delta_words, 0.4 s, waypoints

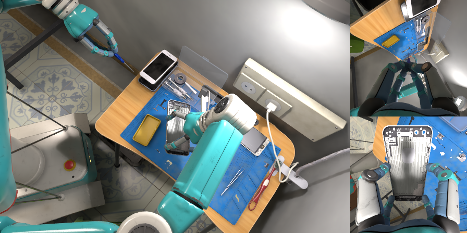R 48 664 206, -45 89 8, 60 37 -71, 96, tips 0 -55 124, 53 0 124, 0 54 123, -56 0 124. L -143 556 400, 64 68 -35, 32 17 93, 4, tips 0 8 122, 9 0 123, 0 -9 123, -10 0 124. Base. Camera 785, 4 93 36, 100 -5 0

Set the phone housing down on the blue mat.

R right 6 down 4 near 1 tipaway 1 ccw 16 tipright 5 close 15t500516500i473500497m500471497r529500498 L up 1 close 4t500492495i488502493m501512493r513502493 B500500500
